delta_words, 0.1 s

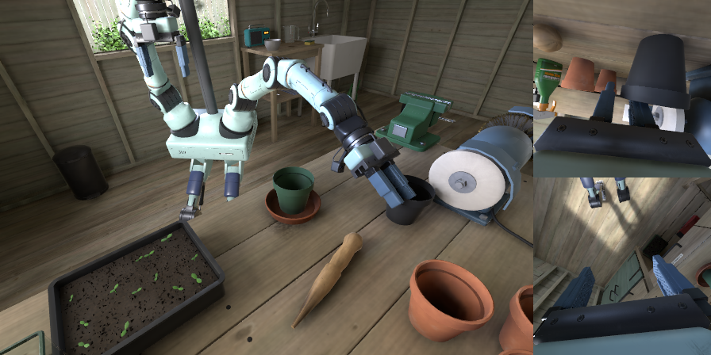R -273 158 729, 0 100 0, 99 0 -13, 94. L 250 332 391, 44 50 -75, 86 0 51, 26. Camera 411, -2 58 82, 100 4 0

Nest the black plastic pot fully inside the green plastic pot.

R right 0 L right 0 close 3
